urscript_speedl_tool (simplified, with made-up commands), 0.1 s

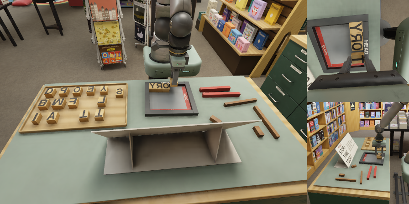R 98 421 579, 0 100 0, -4 0 100, 39. Camera 498, 1 70 72, 100 -2 0

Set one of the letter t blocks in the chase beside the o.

speedl(in_tool([0.004, 0.002, 0.008, 0.00, 0.00, 0.00]), a=5)
rq_move(186)
